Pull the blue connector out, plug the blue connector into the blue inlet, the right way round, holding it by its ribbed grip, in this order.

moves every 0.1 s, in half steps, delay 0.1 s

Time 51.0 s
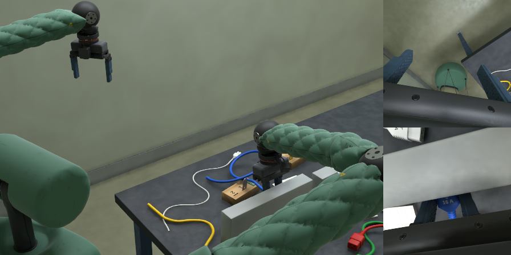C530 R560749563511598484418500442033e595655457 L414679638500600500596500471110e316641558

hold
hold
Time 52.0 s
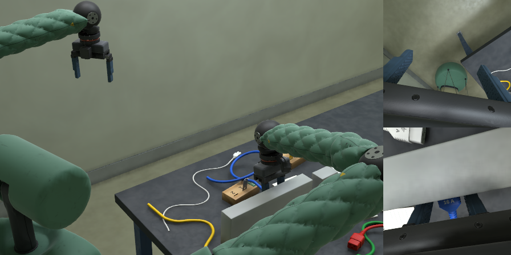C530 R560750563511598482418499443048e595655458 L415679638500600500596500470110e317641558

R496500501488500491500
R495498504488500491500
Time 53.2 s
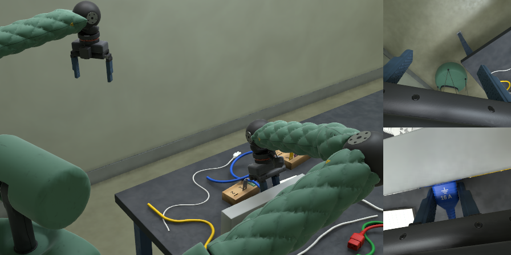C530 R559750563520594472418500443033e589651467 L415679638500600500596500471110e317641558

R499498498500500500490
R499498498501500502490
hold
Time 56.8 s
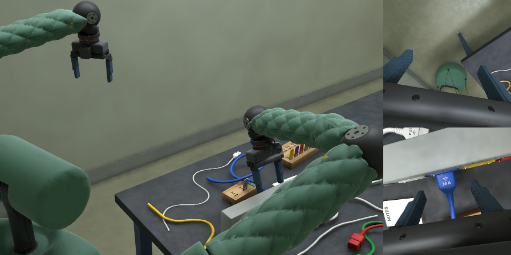C530 R557738567519594472418500443080e587647468 L415679638500600500596500471110e317642558

R477418529e466476534
R483438521e474486531
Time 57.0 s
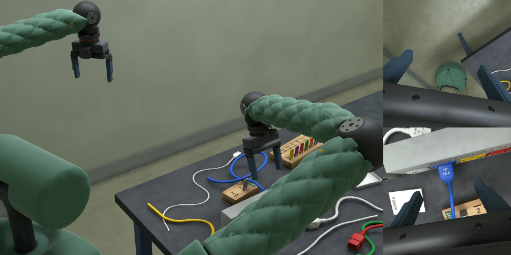C530 R553726572519594472418500443088e582641470 L415679638500600500596500470110e317641558

R490466510
hold
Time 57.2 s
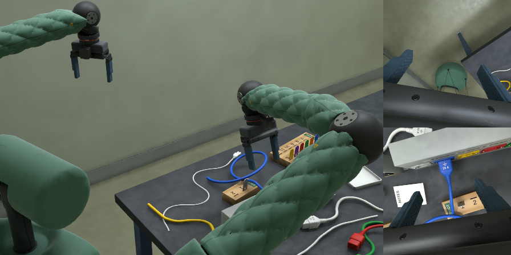C530 R552720574519594472418500443088e581640471 L414679638500600500596500470110e317641558

hold
hold
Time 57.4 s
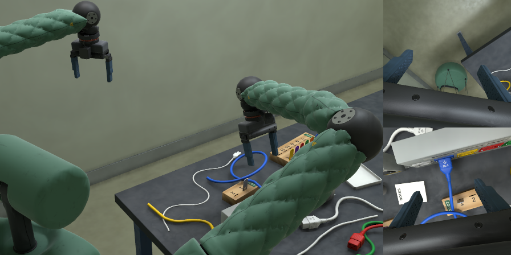C530 R552720574519594472418500443088e581640471 L414679638500600500596500470110e317641558

hold
hold
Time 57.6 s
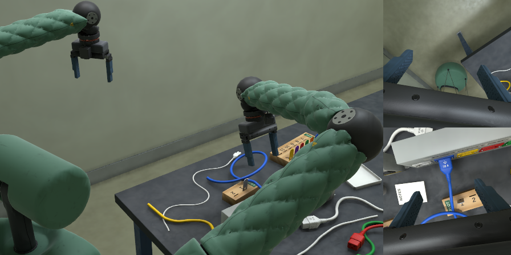C530 R552720574519594472418500443088e581640471 L415679638500600500596500470110e317641558

hold
hold
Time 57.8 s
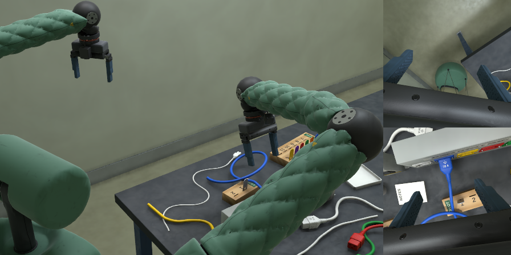C530 R552720574519594472418500443088e581640471 L414679638500600500596500471110e317641558

hold
hold
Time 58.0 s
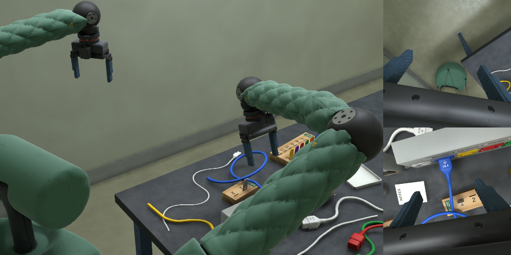C530 R552720574519594472418500443088e581640471 L414679638500600500596500471110e317641558

hold
hold
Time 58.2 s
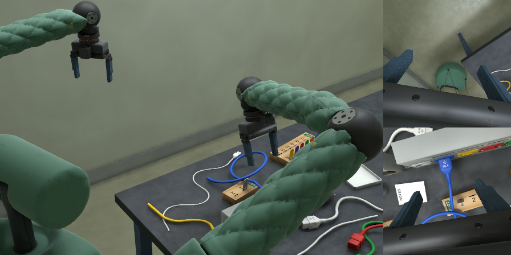C530 R552720574519594472418500443088e581640471 L414679638500600500596500471110e317641558

done
